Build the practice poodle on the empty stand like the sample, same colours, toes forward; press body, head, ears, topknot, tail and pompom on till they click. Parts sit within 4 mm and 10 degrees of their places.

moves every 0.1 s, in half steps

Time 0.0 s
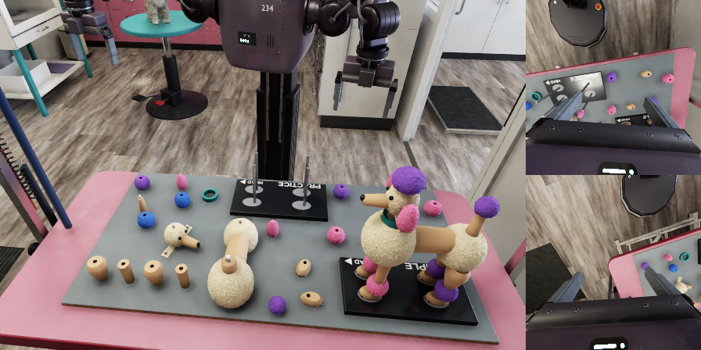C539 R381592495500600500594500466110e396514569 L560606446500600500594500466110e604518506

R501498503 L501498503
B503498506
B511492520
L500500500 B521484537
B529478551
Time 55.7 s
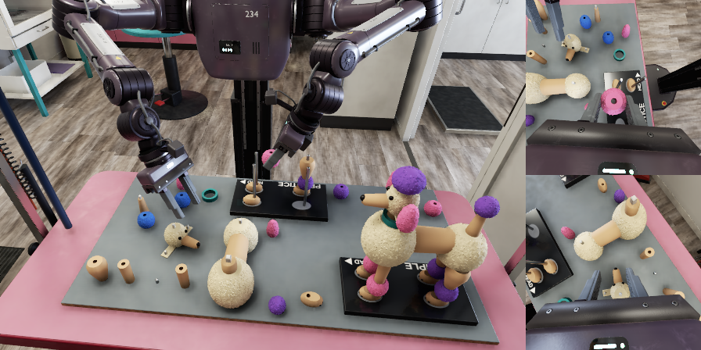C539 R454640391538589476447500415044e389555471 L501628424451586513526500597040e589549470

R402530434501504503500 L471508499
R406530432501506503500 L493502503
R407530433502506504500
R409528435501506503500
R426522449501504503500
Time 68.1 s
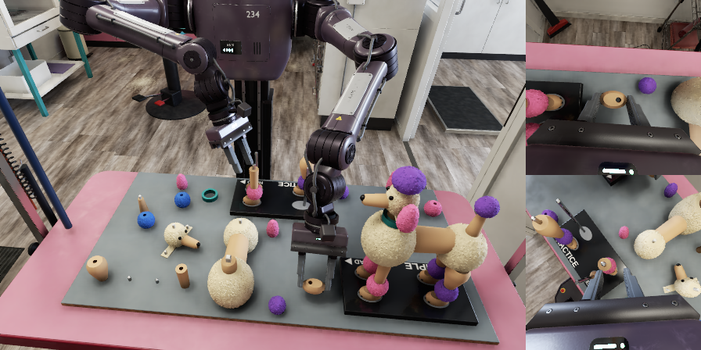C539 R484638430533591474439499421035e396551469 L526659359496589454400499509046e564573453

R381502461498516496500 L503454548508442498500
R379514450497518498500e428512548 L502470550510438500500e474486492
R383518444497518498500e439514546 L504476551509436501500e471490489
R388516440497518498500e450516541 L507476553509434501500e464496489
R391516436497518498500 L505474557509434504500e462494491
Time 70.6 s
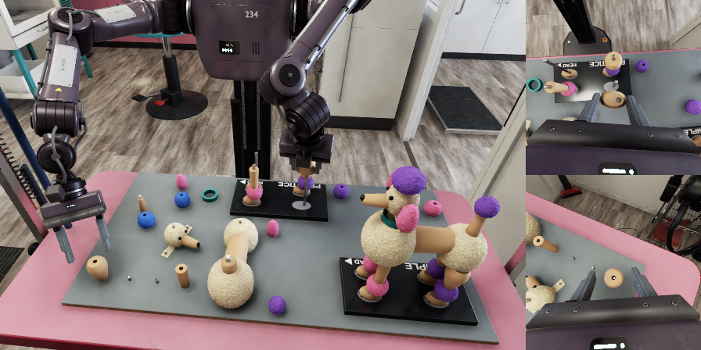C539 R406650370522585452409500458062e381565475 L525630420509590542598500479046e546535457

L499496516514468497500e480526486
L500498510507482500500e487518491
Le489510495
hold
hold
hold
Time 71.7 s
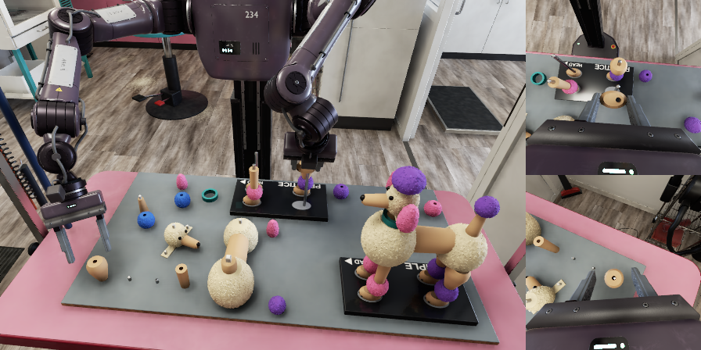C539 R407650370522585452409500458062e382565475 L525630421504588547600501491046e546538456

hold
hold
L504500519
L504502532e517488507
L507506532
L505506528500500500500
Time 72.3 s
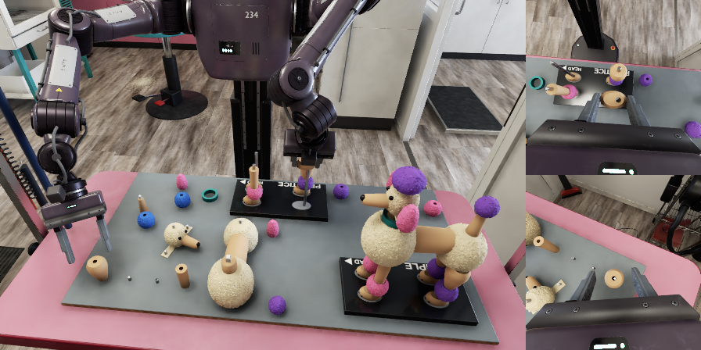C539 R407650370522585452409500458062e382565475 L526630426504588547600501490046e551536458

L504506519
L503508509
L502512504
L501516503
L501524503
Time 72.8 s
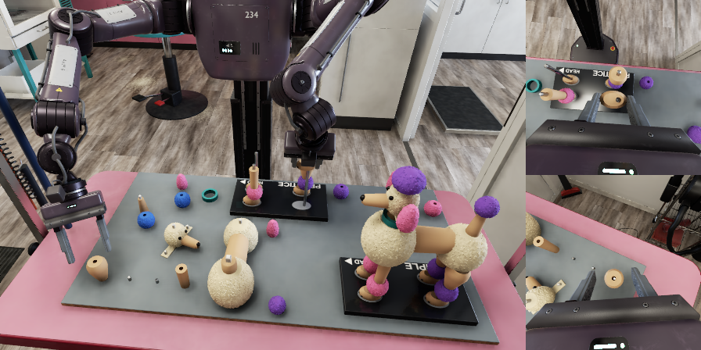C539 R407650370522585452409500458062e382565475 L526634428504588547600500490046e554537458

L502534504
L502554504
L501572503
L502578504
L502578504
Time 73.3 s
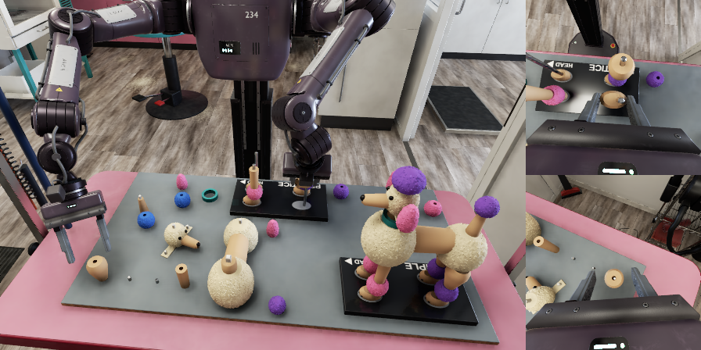C539 R407650370522585452409500458062e382565475 L526650428504588548600500490046e554548453

L501578503
L501572503
L501552503
L502528504498502499513
L501510503
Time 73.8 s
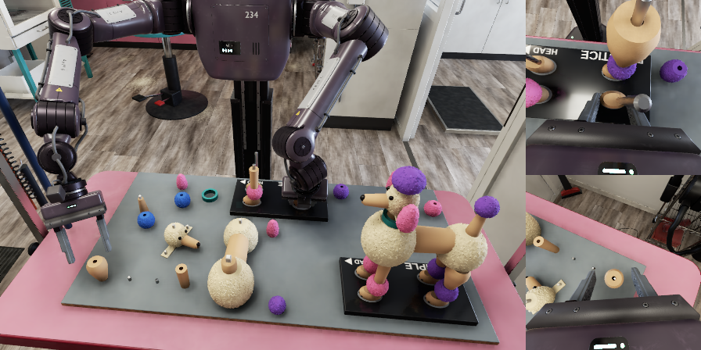C539 R407650370522585452409500458062e382565475 L526667428505588547599500490046e552559451

L501500503500500500500
hold
hold
hold
hold
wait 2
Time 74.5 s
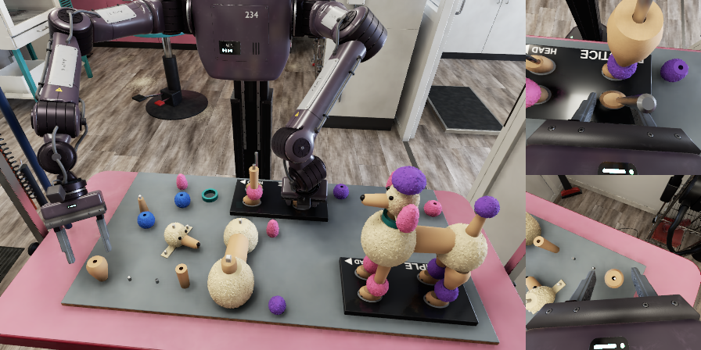C539 R407650370522585452409500458062e382565475 L526667428505588547599500490059e552559450

hold
L502498501
hold
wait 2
L500472490
L504444476500496500497
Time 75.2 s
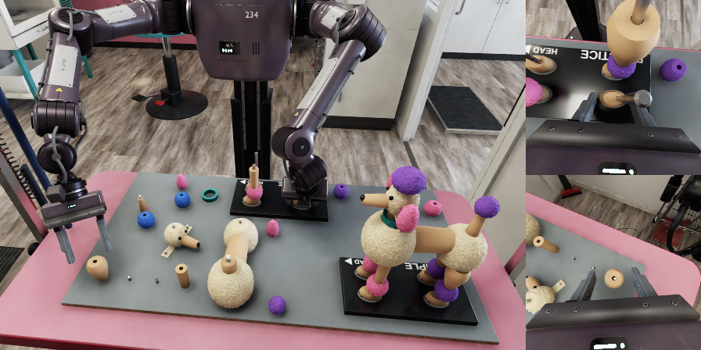C539 R407650370522585452409500458062e382565475 L526664426505588547599500490059e551558451

L525426471500482500500
L553418473502466501500
L577422480502452501500
L588436495503444499500
L587470526504444501500
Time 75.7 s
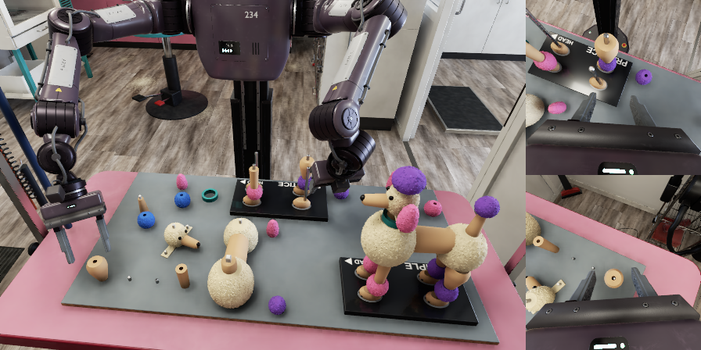C539 R407650370522585452409500458062e381565475 L541644420488588547597500525059e565550456

L575506557503450502500e618508555
L555538579502462501500
L533554589500474500500
L519550574500484500500
L510536553500490500500
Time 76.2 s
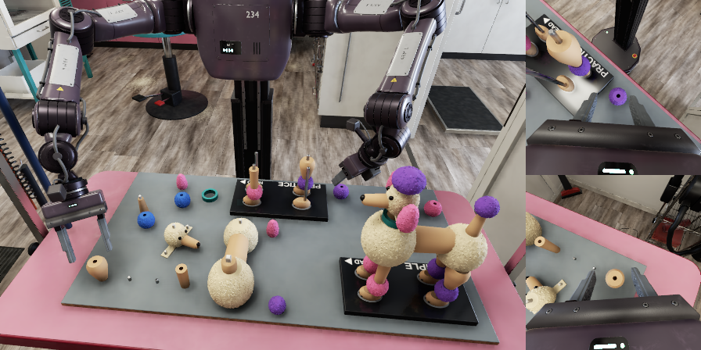C539 R407650370522585452409499458062e382565475 L555654439472587541583501555056e595556474

L503518527
L500506510
hold
hold
L501520503e492520487
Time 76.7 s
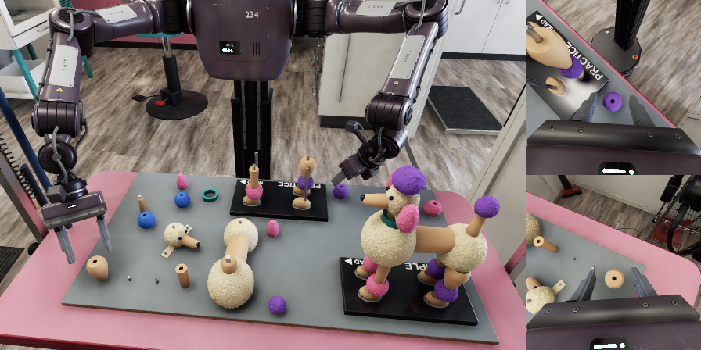C539 R407650370522585452409500458062e382565475 L555656442471587541582500557056e597558476

L501542503e490536483
L499552502
L499550502500500500500
L499536502e489528485
L499520502e497524491
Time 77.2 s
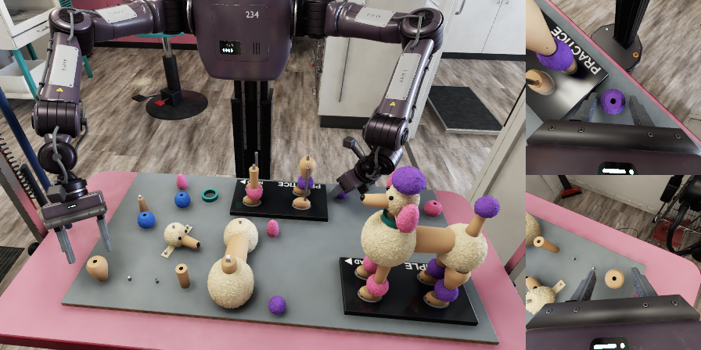C539 R407650370522585452409500458062e382565475 L555669442471586542582500557056e596566473

hold
hold
R499498504
L499500502500500500471
hold
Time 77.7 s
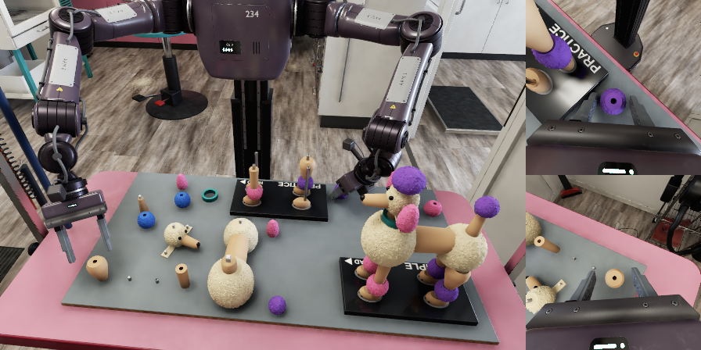C539 R407650370522585452409500458062e382565475 L555670442471586541582500557056e596567473

hold
hold
hold
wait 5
L498498503
hold
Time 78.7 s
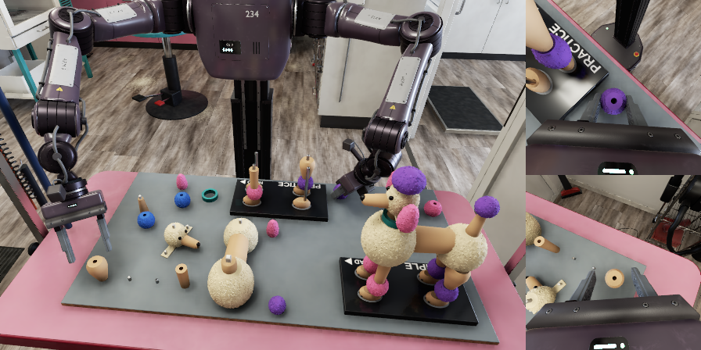C539 R407650370522585452409500458062e382565475 L555670442471586541582500557041e596567473

L499498502
hold
hold
L499472502
L497444501
L490422493500502500500
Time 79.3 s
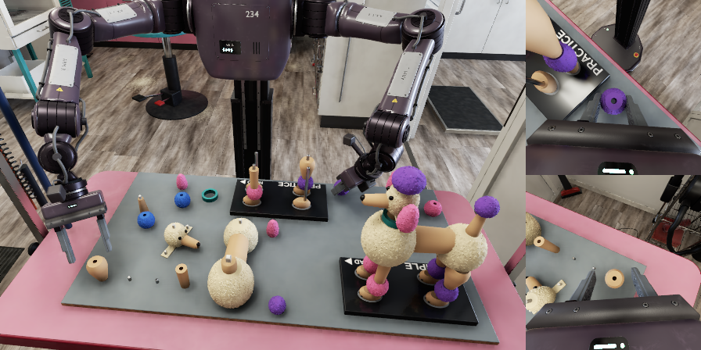C539 R407650370522585452409500458062e382565475 L555664441471587541582500557041e597565474

L478408482500508500500
L466404472500512500500e460446467
L457406463503514499500e437430454
L455410459501514498500e423422454
L457418460500514500500e418428460
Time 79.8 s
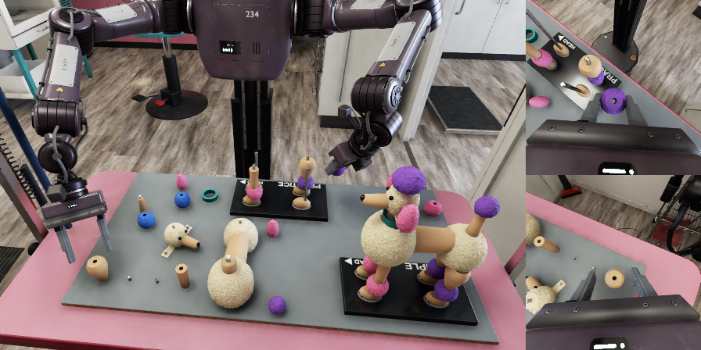C539 R407650370522585452409500458062e382565475 L546639432476586544588500548041e586549468

L466434469500512500500e424446469
L476456481500508500500e438464477
L488478492e463480487
L498492499
hold
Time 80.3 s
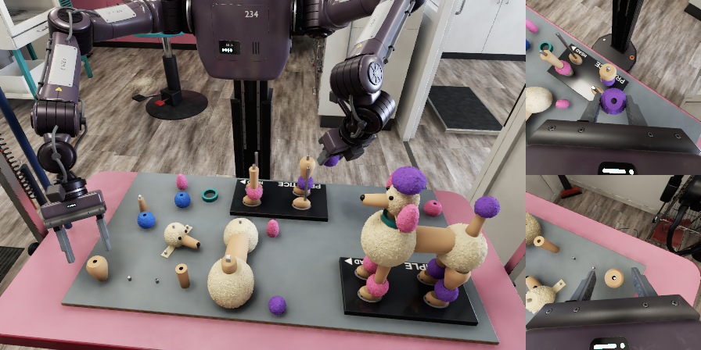C539 R407650370522585452409500458062e381565475 L540628427479586546591500542041e575539464

L501500503
hold
hold
L499500504
L501502506
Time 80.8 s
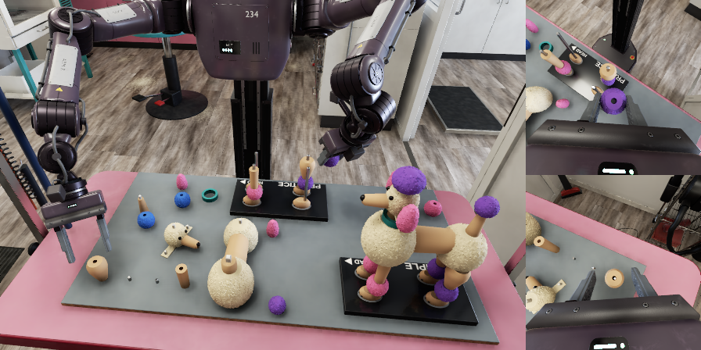C539 R407650370522585452409500458062e382565475 L540628427479586546591500542041e575539464

hold
hold
hold
L485500504
L469500506
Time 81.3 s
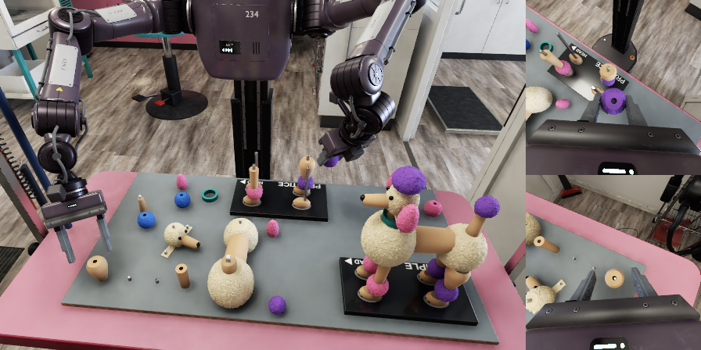C539 R407650370522585452409500458062e382565475 L539629427479586546591500542041e575540464

L461502507
L459504506
L464504507
L471504507
L482506505
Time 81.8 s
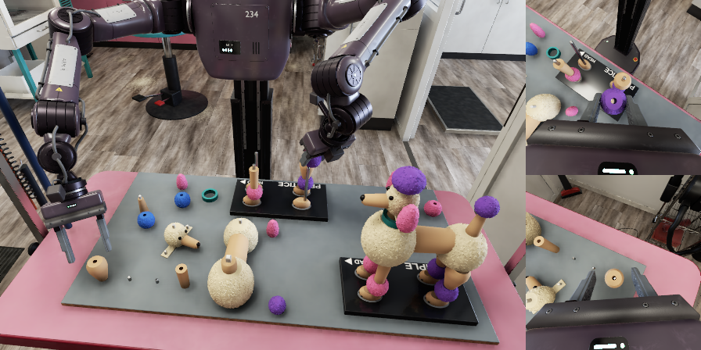C539 R407650370522585452409500458062e382565475 L529630428479586546591500542041e573542462

L491506503
L496510502
L501516503
L502524504
L501532503
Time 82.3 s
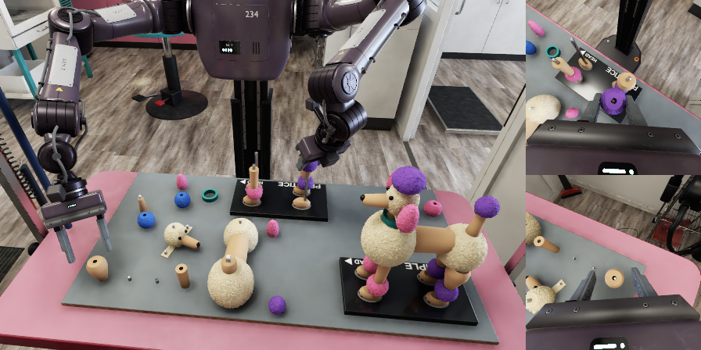C539 R407650370522585452409500458062e382565475 L528634428479586546591500542041e573545461

L501548503
R501502503 L501558503e487530484
R501522503 L501562503e487534484
R501542503 L501564503e494550484
R499550504 L501564503
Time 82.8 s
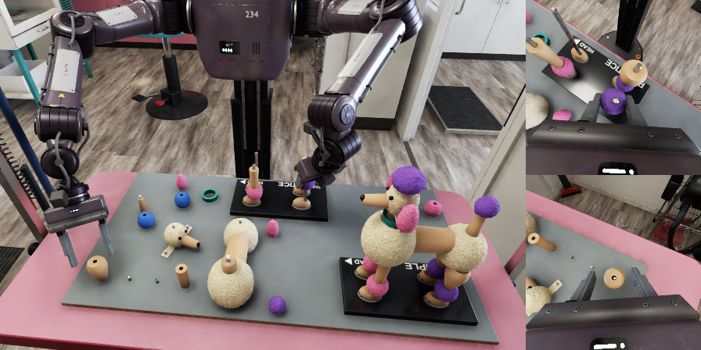C539 R407655370522585452409500458062e382568474 L527650428479586546591500542041e573554458

R501546503 L501560503
R502534504 L501544503e488540489
R501520503 L501524503e493530493
R499508504 L501508503
hold
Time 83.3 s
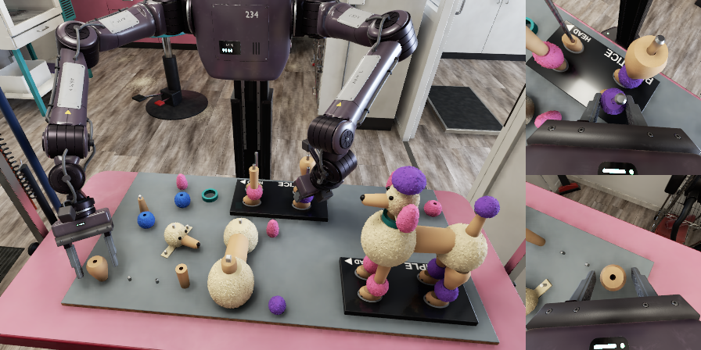C539 R407664370522585452409500458062e384573473 L528661428479586546591500542041e572562456

hold
R501498503500500500464 L501498503500500500513
hold
hold
hold
hold
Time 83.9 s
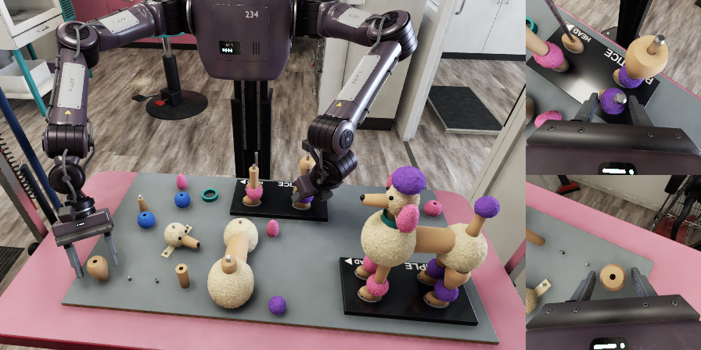C539 R407664370522585452409500458062e384573473 L528661428479586546591500542054e572562456

hold
hold
hold
hold
hold
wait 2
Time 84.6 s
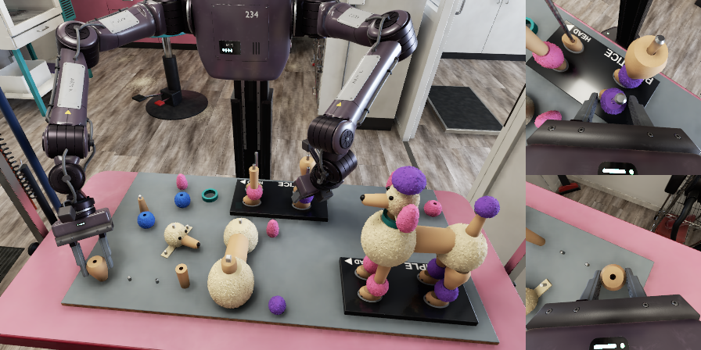C539 R407664370522585452409500458040e384573473 L528661428479586546591500542054e572562456

R501468503 L507474490
R505438506 L514446476
R533432523 L517426468500502500500
R566444541 L523414470500506500509e457450492
R592456554 L532402488498520499500e448420501
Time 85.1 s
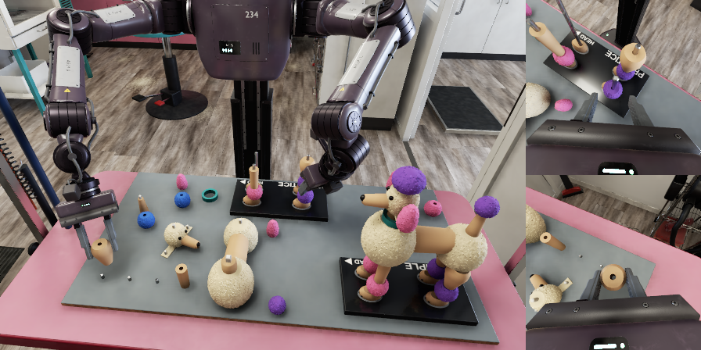C539 R414651374522585452409499458040e380565477 L531646421479586546592500540054e568554456

R607464560 L545402512498536499500e446406511
R612468563 L557436530498550499500e462434513
R612468563 L566478538498560499500e487474508
R612472563 L573508538498564499500e507496505
R613470561 L579522533497562501500e521500508
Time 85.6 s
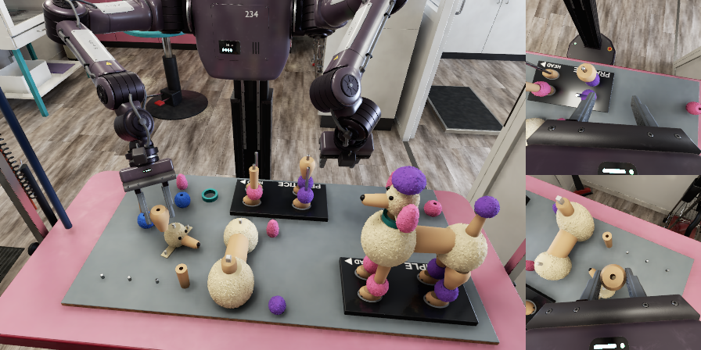C539 R444642391522585452409499458040e381559477 L547633427503588548600500493063e565538460

R610470562 L582526530497562501500e531502512
R611470565 L582526530497564501500e539506515
R609470564 L585528525497562501500e546514517
R608470562 L593530516497562501500e553520522
R610470562 L603534506497560501500e559528527
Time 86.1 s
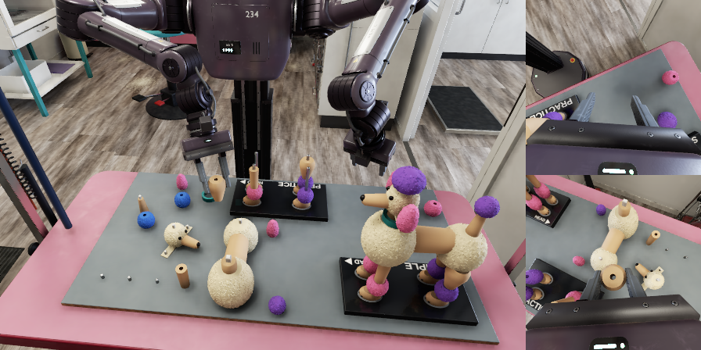C539 R475634408522585452409499458040e394554469 L572641433528589536578501437063e579540466

R610470562 L611536494496556502500e563536529
R609470564 L613538484499550502500e556540529
R609470564 L614538477499546502500e546542525
R606470561 L610538471497540501500e539538525
R600470559 L605534471497536501500e529536518
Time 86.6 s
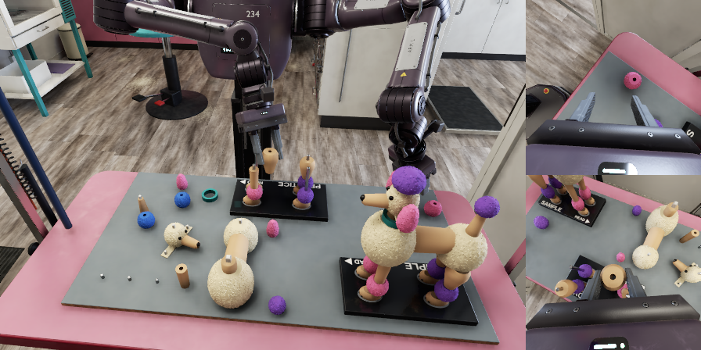C539 R507626424522585452409499458040e420549462 L603652428539590518541501409063e595550475

R580478550 L584526478497530501500e523534513
R555484536 L556516483497520501500e518530513
R526490518501500498500 L526506491498510499500e508522503
L506500499e499508497
R494498501
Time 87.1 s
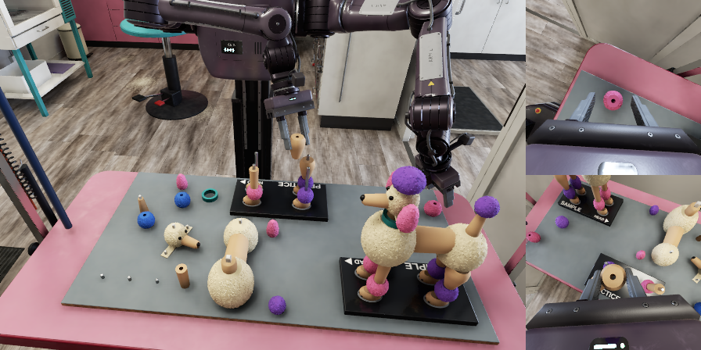C539 R521623432522585452409500458040e433547462 L618657424541590511525501403063e599556479

hold
hold
hold
R511500495
R518500488
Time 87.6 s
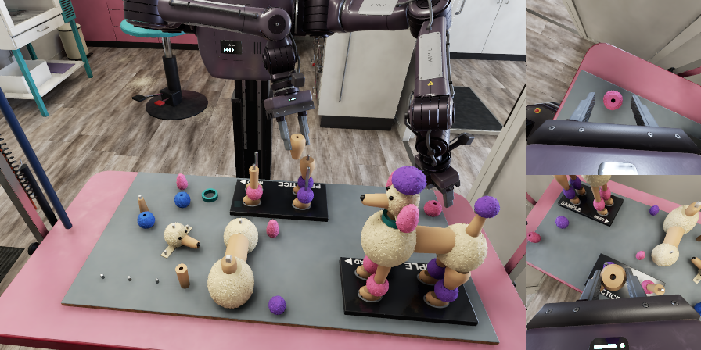C539 R521623431522585452409500458040e434547462 L618657424541590511526500403063e599556479

R523502484
R524502483
R523504484
R518504488
R509504494
